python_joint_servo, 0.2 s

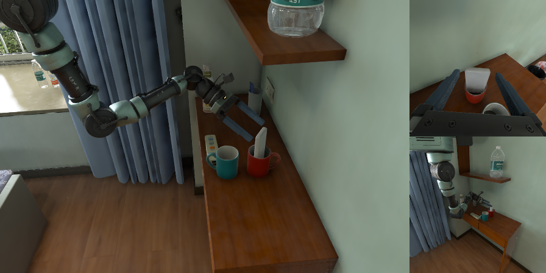R joints -44 7 -29 95 -52 -74 -112, 392 370 164, 86 12 -49, 14 -99 0, 80. Torso joints 607. Camera 732 -261 682, -51 60 -61, 78 63 -3
arm.servo_j([-0.769, 0.118, -0.502, 1.656, -0.908, -1.299, -1.954])
arm.gripper.move(0.080)
torso.move(0.607)

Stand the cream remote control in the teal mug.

arm.servo_j([-0.789, 0.121, -0.511, 1.766, -0.864, -1.414, -1.991])
